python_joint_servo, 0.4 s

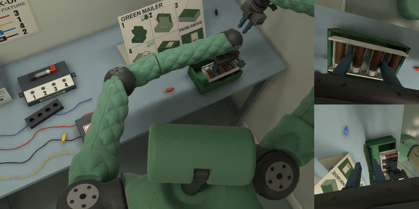R joints -61 125 32 88 127 -58 -95, 790 -533 1079, -6 25 -97, -97 -24 0, 26. L joints 66 -14 -86 67 64 -89 94, 672 -415 967, 0 0 -100, -23 97 0, 65. Torso joints 864. Base. Camera -82 147 2319, 42 -15 -90, -23 -97 6
right.servo_j([-1.064, 2.173, 0.553, 1.530, 2.224, -1.013, -1.652])
right.gripper.move(0.026)
left.servo_j([1.147, -0.237, -1.501, 1.178, 1.118, -1.556, 1.635])
left.gripper.move(0.065)
torso.move(0.864)
base.move(0.000, 0.000, 0.000)

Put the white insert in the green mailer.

right.servo_j([-1.062, 2.172, 0.553, 1.531, 2.223, -1.014, -1.652])
left.servo_j([1.144, -0.238, -1.502, 1.163, 1.115, -1.549, 1.624])
left.gripper.move(0.057)
